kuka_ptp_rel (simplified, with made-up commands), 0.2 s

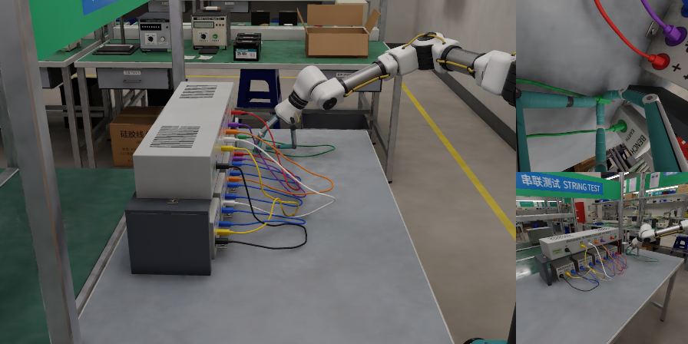R joints 108 70 -116 95 62 -46 53, 752 -533 796, 56 -13 -82, 80 -18 58, 12, tips 0 -16 168, 9 2 196, -11 3 198. Torso joints 223. Base. Camera 683 1183 1460, 4 -92 -40, -100 -4 0

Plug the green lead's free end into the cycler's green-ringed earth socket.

PTP_REL {A1 3.30, A2 1.49, A3 1.84, A4 2.84, A5 3.34, A6 -3.77, A7 -4.42}
GRIP(0.0)
